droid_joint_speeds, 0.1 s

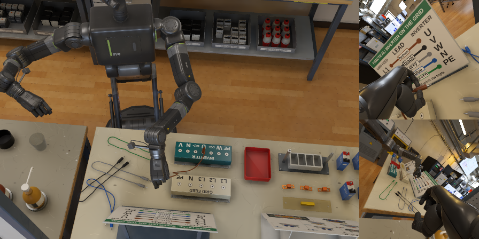R joints -9 64 35 113 115 -74 -41, 360 -355 251, 25 34 -91, 52 74 42, 10, tips 17 29 106, 17 65 108, 7 43 74, -10 40 66, -21 39 60. L joints 70 12 -52 60 29 -74 32, 683 111 155, 6 9 -99, -100 4 -6, 1, tips 18 -35 106, 19 -56 107, 6 -45 62, -10 -43 56, -22 -42 51. Torso joints 370. Base. Camera 1349 124 1716, -53 6 -85, 9 100 1

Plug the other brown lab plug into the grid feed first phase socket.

[0.00, -0.01, 0.00, 0.00, 0.00, 0.00, 0.00, 0.89, 0.000, 0.000, 0.000, 0.000, 0.000, 0.000, 0.000, 0.000, 0.000, 0.000, 0.000, 0.000, 0.000, 0.000, 0.000, 0.28, 0.30, -0.40, 0.14, 0.03, -0.15, -0.25, 1.00, -0.005, 0.025, 0.021, -0.003, -0.030, 0.017, 0.000, 0.000, 0.000, 0.000, 0.000, 0.000, 0.000, 0.000, 0.000, 0.003, 0.000, 0.000, 0.00]
